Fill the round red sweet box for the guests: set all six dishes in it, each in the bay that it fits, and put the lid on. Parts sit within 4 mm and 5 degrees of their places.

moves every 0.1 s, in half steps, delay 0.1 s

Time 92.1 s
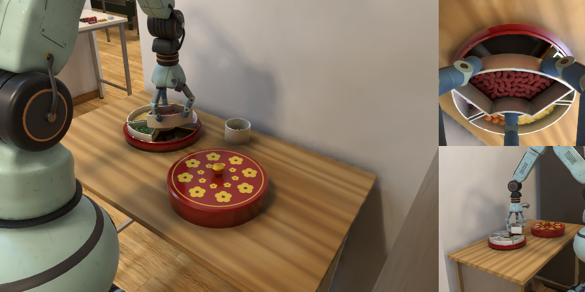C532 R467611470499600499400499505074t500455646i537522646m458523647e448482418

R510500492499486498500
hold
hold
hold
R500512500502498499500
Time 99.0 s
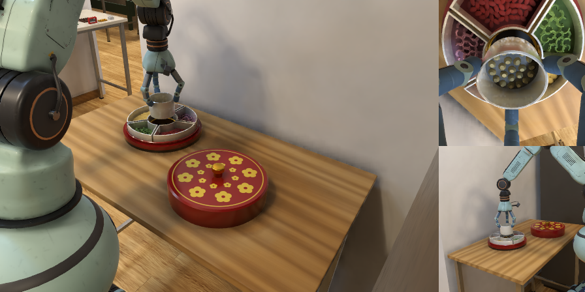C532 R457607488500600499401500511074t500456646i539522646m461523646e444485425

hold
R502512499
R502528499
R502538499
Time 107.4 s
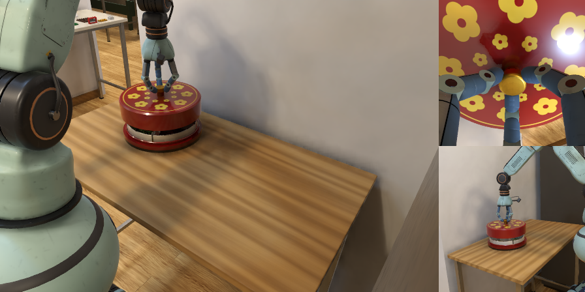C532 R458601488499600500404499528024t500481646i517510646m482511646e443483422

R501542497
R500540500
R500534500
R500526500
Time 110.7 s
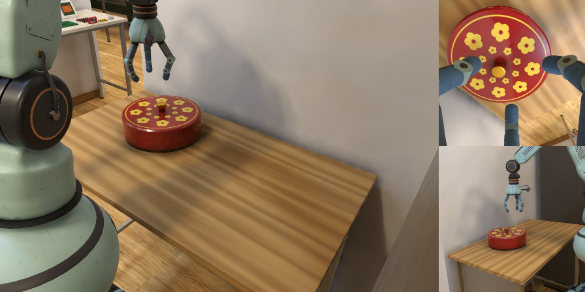C532 R454582473499600499404500528074t500455647i539523646m461522647e439471402

hold
hold
hold
hold
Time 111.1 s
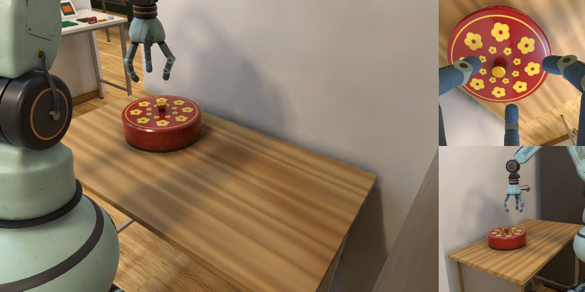C532 R454582473499600499404500528074t500455647i539523646m461522647e439471402

done
